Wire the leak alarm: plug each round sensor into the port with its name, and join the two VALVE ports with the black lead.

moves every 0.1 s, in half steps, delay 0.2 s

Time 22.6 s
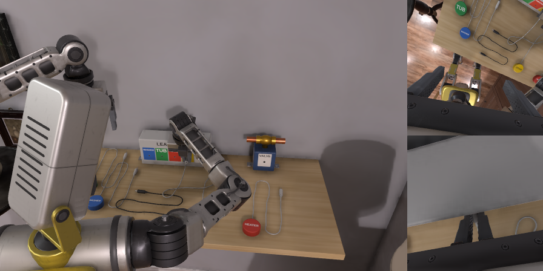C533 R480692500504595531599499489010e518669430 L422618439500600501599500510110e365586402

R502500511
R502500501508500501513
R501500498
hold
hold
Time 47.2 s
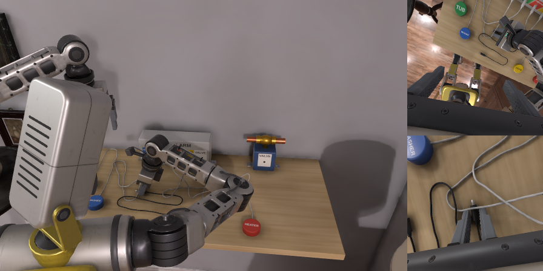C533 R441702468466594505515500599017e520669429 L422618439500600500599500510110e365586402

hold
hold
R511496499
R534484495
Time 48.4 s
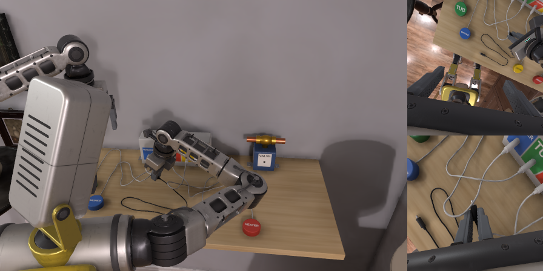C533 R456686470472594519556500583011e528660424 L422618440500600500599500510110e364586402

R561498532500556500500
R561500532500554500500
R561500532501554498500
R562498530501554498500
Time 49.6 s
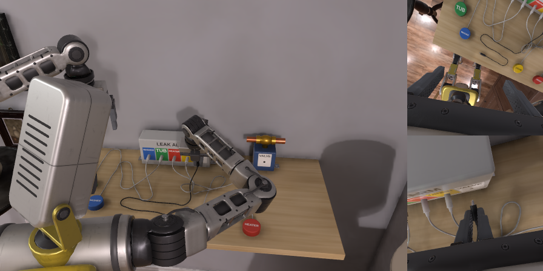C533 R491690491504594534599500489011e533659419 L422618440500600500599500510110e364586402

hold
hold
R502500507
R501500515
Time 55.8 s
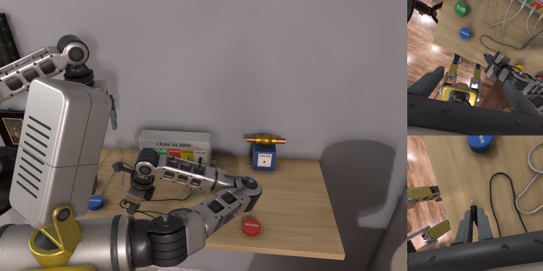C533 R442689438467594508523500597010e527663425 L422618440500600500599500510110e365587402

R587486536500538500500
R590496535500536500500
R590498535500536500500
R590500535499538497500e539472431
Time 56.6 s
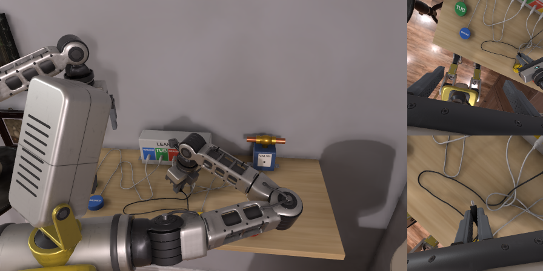C533 R480685454476594524572501570010e547652396 L422618440500600500599500510110e364586402

R590498533501538498500
R592498534500538500500
R591498536500538500500
R591500536501538498500
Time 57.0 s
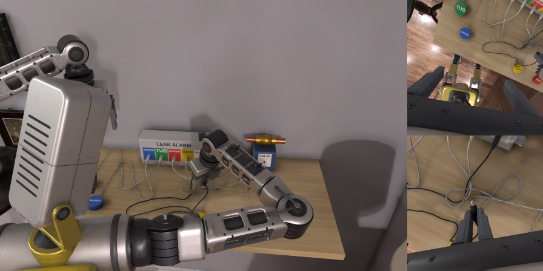C533 R500684461484594530588501547010e549648387 L422618440500600500599500510110e364586402

R592500534501536498500
R592498534500536500500
R590498533500538500500
R590500533501538498500
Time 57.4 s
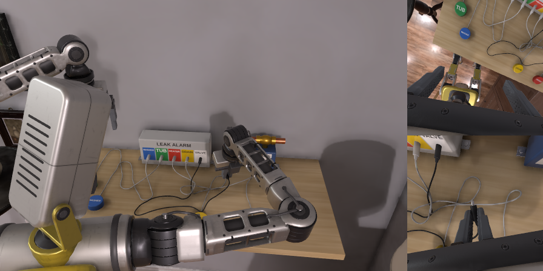C533 R518684468492594533597500524010e550647385 L422618440500600500599500510110e364586402

R591500536501536498500
R591502536500532500500
R583510537500522500500
R568526542501510498500
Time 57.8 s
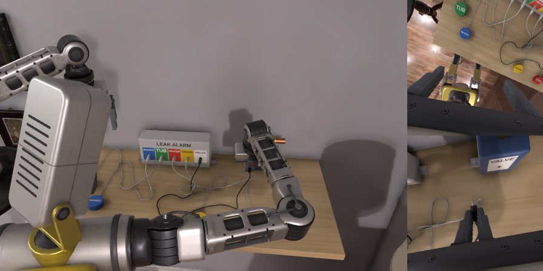C533 R540684477502594534600501493010e549649389 L422618440500600500599500510110e364586402

R547536542
R523538531
R506526519
R501510509
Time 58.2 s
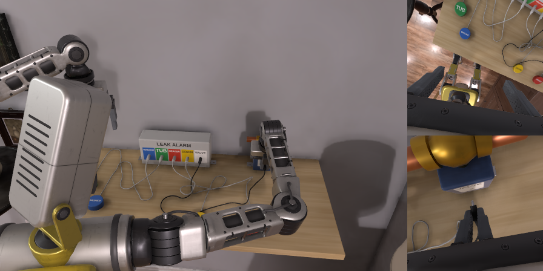C533 R551690484504594533599500488010e547653395 L422618440500600500599500510110e364586402

hold
R498500499
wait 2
R499500508
R501500515
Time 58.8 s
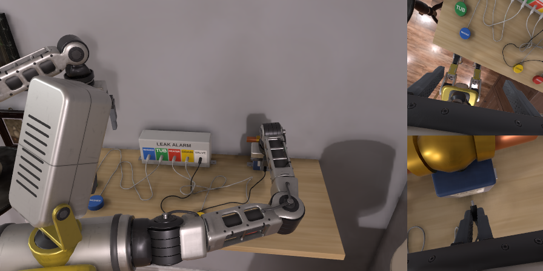C533 R551692486504594534599500489010e546654397 L422618440500600500599500510110e364586402

R502500520e494498519
R502500520e493496521
R504500520e491504520
R504500520502500501500
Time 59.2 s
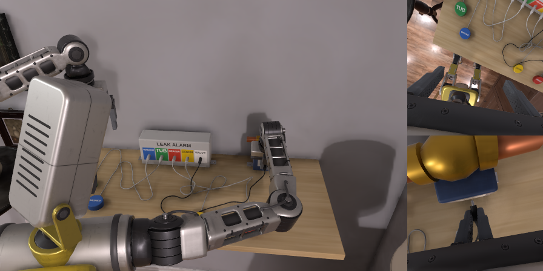C533 R551693489504594534599500489010e545654399 L422618440500600500599500510110e364586402

R502500524
R504500527
R502500524
hold
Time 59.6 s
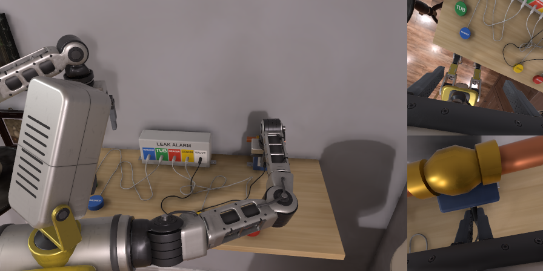C533 R552692491503595532599500489010e543655404 L422618439500600500599500510110e364586402

hold
R502500511
R499500502509500499513
R500500500
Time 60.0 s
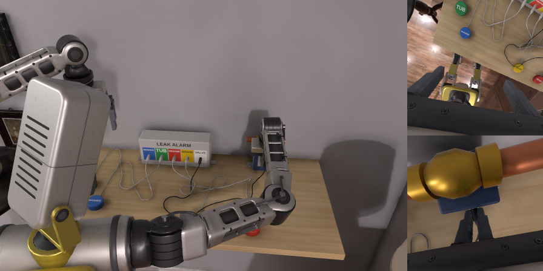C533 R552692491503595530599501489010e543655405 L422618439500600501599500510110e364586402

hold
hold
hold
hold
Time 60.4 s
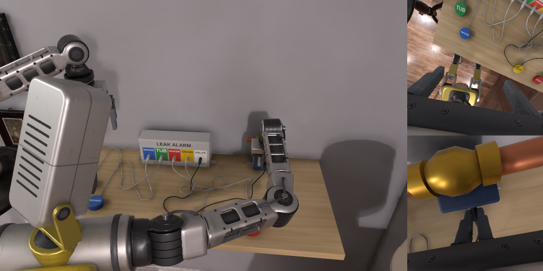C533 R552692492503594533599501489010e544655403 L422618440500600500599500510110e364586402

R499496497
R498474489
R499448478500500500516
R497432465
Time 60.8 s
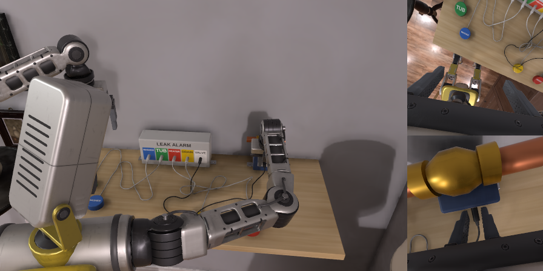C533 R552692492503594534599501489023e544655402 L422618440500600500599500510110e364586402

R495430454500500500540
R495436447500500500540
R494444449500500500540
R494454456500500500531
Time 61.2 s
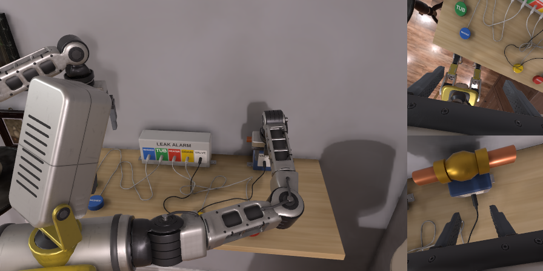C533 R551679484503594534599500489069e546651397 L422618440500600500599500510110e364586402

R495464465
R498480480
R500494494
hold
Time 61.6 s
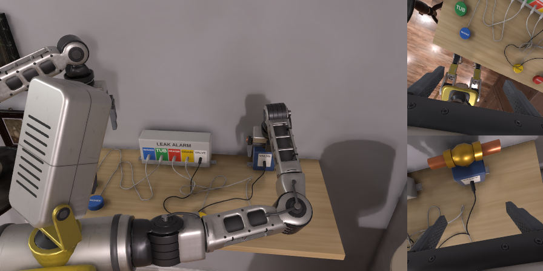C533 R550668474504594535599500489110e548648390 L422618439500600500599500510110e364586402

hold
hold
hold
hold
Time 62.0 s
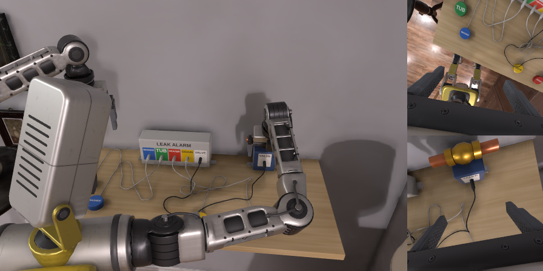C533 R550667474503594535599500489110e549648390 L422618439500600500599500510110e364586402

hold
hold
hold
hold
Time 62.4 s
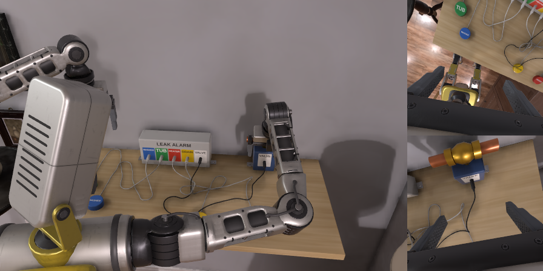C533 R550667474503594534599500489110e549648390 L422618440500600500599500510110e364586402

done
